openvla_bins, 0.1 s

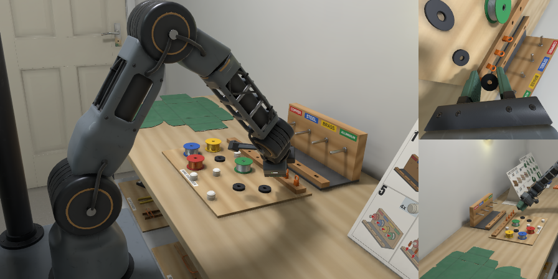R 174 68 1011, 19 39 90, 6 -92 39, 33. Base. Camera 1314, 2 -93 -37

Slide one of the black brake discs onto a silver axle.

136 124 131 133 133 116 2 128 128 128
